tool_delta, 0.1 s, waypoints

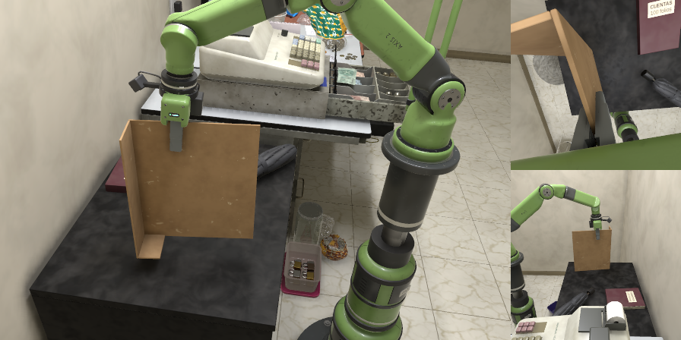R -134 502 752, -9 100 0, 0 0 100, 3. Camera 778, 3 58 81, 100 -5 0

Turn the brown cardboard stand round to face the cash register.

R494504528499500511497
